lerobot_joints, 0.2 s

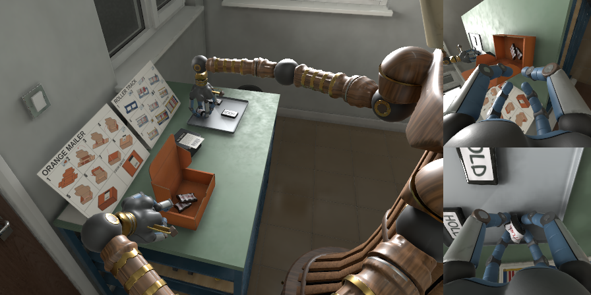R joints 42 80 -84 39 79 -86 -40, 849 -571 843, 0 0 -100, 80 60 0, 42, tips 0 -32 180, 26 0 179, 1 30 180, -29 1 180. L joints 53 77 -75 85 115 -81 -17, 747 205 1024, -3 -71 -71, -68 53 -50, 34, tips 0 27 178, 26 0 178, 0 -27 179, -27 0 179. Torso joints 259. Base. Camera 410 681 1783, 20 -72 -67, -97 -25 -2
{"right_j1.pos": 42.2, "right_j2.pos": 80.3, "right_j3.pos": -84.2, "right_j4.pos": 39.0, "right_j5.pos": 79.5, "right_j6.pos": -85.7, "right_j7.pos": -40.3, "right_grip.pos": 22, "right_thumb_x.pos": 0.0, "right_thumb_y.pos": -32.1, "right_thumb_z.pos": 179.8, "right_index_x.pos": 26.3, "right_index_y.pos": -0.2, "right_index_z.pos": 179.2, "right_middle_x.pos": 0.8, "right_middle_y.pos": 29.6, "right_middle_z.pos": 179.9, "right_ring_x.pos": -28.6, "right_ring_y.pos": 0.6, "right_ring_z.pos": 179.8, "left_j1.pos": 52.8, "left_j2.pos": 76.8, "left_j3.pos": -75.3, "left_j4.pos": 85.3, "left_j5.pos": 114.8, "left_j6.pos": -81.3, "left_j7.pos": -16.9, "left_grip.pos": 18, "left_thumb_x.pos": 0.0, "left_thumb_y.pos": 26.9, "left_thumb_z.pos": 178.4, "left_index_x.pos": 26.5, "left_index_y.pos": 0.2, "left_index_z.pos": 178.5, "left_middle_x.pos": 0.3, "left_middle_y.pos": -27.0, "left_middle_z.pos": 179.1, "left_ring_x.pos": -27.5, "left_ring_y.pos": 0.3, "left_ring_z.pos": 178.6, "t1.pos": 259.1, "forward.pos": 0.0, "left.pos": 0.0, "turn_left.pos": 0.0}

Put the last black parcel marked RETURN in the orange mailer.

{"right_j1.pos": 42.0, "right_j2.pos": 80.2, "right_j3.pos": -84.2, "right_j4.pos": 38.6, "right_j5.pos": 79.4, "right_j6.pos": -85.7, "right_j7.pos": -40.4, "right_grip.pos": 12, "right_thumb_x.pos": 0.0, "right_thumb_y.pos": -24.0, "right_thumb_z.pos": 177.8, "right_index_x.pos": 20.9, "right_index_y.pos": -0.2, "right_index_z.pos": 177.1, "right_middle_x.pos": -0.3, "right_middle_y.pos": 23.8, "right_middle_z.pos": 177.0, "right_ring_x.pos": -22.7, "right_ring_y.pos": -0.3, "right_ring_z.pos": 176.8, "left_j1.pos": 52.8, "left_j2.pos": 76.8, "left_j3.pos": -75.3, "left_j4.pos": 85.3, "left_j5.pos": 114.8, "left_j6.pos": -81.4, "left_j7.pos": -16.9, "left_grip.pos": 18, "left_thumb_x.pos": 0.0, "left_thumb_y.pos": 27.0, "left_thumb_z.pos": 178.5, "left_index_x.pos": 26.8, "left_index_y.pos": 0.2, "left_index_z.pos": 178.7, "left_middle_x.pos": 0.3, "left_middle_y.pos": -26.7, "left_middle_z.pos": 178.7, "left_ring_x.pos": -27.6, "left_ring_y.pos": 0.3, "left_ring_z.pos": 178.6, "t1.pos": 258.9, "forward.pos": 0.1, "left.pos": 0.0, "turn_left.pos": 0.0}
